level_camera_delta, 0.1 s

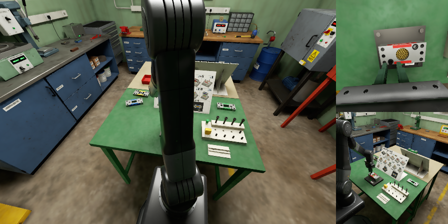R 10 566 510, 0 100 -1, 99 0 -16, 22. Base. Camera 1538, 0 70 71, 100 0 0

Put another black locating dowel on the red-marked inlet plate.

R530452506500500500500 B500500500
